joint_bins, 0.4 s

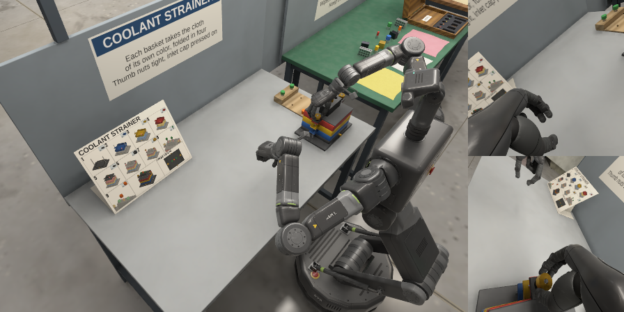R joints 121 47 -110 121 95 -45 19, 411 -79 159, 0 0 -100, 57 82 0, 20, tips 16 30 124, 24 64 125, 6 65 125, -10 43 56, -22 42 51. L joints 55 76 -32 131 76 -80 42, 397 281 163, -1 -9 -100, -99 17 0, 28, tips 15 -25 124, 24 -68 125, 6 -69 125, -10 -40 66, -22 -39 59. Torso joints 270. Base. Camera -93 1021 1188, 45 -48 -75, -73 -68 0

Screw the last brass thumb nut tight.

141 118 118 143 81 113 228 15 128 128 128 128 128 128 128 128 128 128 128 128 128 128 128 128 128 128 128 128 128 128 76 128 128 128 128 128 128 128 128 128 128 128 128 128 128 128 128 128 128 128
